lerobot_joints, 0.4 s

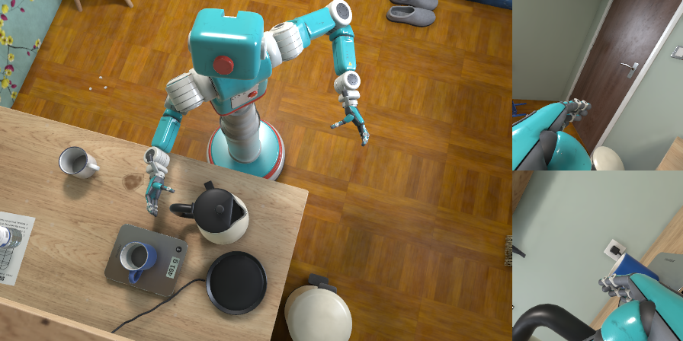R joints -22 1 50 115 141 -27 -8, 243 -350 130, 86 31 39, 35 -94 -2, 63, tips 10 -8 81, 13 72 81, 3 72 82, -8 73 79, -19 71 66. L joints -35 63 19 127 -11 -3 154, 334 202 133, 49 -85 -17, -87 -50 0, 63, tips 10 20 75, 13 -82 75, 2 -81 76, -9 -82 73, -19 -79 59. Torso joints 276. Camera 539 -181 1187, -23 10 -97, 48 87 -3
{"right_j1.pos": -22.3, "right_j2.pos": 0.5, "right_j3.pos": 50.1, "right_j4.pos": 115.4, "right_j5.pos": 141.5, "right_j6.pos": -26.9, "right_j7.pos": -8.4, "right_grip.pos": 100, "right_thumb_x.pos": 9.5, "right_thumb_y.pos": -8.4, "right_thumb_z.pos": 80.9, "right_index_x.pos": 13.4, "right_index_y.pos": 72.4, "right_index_z.pos": 80.8, "right_middle_x.pos": 2.9, "right_middle_y.pos": 71.6, "right_middle_z.pos": 81.7, "right_ring_x.pos": -7.8, "right_ring_y.pos": 73.4, "right_ring_z.pos": 78.9, "right_little_x.pos": -18.9, "right_little_y.pos": 71.2, "right_little_z.pos": 65.7, "left_j1.pos": -34.8, "left_j2.pos": 63.0, "left_j3.pos": 19.4, "left_j4.pos": 127.4, "left_j5.pos": -10.7, "left_j6.pos": -2.7, "left_j7.pos": 153.9, "left_grip.pos": 100, "left_thumb_x.pos": 9.7, "left_thumb_y.pos": 19.9, "left_thumb_z.pos": 74.9, "left_index_x.pos": 13.4, "left_index_y.pos": -81.5, "left_index_z.pos": 75.0, "left_middle_x.pos": 2.4, "left_middle_y.pos": -81.4, "left_middle_z.pos": 75.7, "left_ring_x.pos": -8.5, "left_ring_y.pos": -82.1, "left_ring_z.pos": 73.1, "left_little_x.pos": -19.1, "left_little_y.pos": -78.9, "left_little_z.pos": 59.2, "t1.pos": 275.5}

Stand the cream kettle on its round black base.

{"right_j1.pos": -21.7, "right_j2.pos": -1.6, "right_j3.pos": 49.8, "right_j4.pos": 116.4, "right_j5.pos": 141.4, "right_j6.pos": -28.0, "right_j7.pos": -9.0, "right_grip.pos": 100, "right_thumb_x.pos": 9.6, "right_thumb_y.pos": -10.0, "right_thumb_z.pos": 79.7, "right_index_x.pos": 13.5, "right_index_y.pos": 71.1, "right_index_z.pos": 80.8, "right_middle_x.pos": 2.6, "right_middle_y.pos": 72.6, "right_middle_z.pos": 80.9, "right_ring_x.pos": -7.8, "right_ring_y.pos": 73.4, "right_ring_z.pos": 78.9, "right_little_x.pos": -19.0, "right_little_y.pos": 71.2, "right_little_z.pos": 65.7, "left_j1.pos": -34.9, "left_j2.pos": 62.9, "left_j3.pos": 19.5, "left_j4.pos": 127.5, "left_j5.pos": -10.7, "left_j6.pos": -2.7, "left_j7.pos": 153.9, "left_grip.pos": 100, "left_thumb_x.pos": 9.5, "left_thumb_y.pos": 20.3, "left_thumb_z.pos": 74.0, "left_index_x.pos": 13.5, "left_index_y.pos": -81.5, "left_index_z.pos": 75.1, "left_middle_x.pos": 2.4, "left_middle_y.pos": -82.1, "left_middle_z.pos": 76.1, "left_ring_x.pos": -8.4, "left_ring_y.pos": -82.1, "left_ring_z.pos": 73.1, "left_little_x.pos": -18.9, "left_little_y.pos": -78.5, "left_little_z.pos": 59.2, "t1.pos": 275.5}
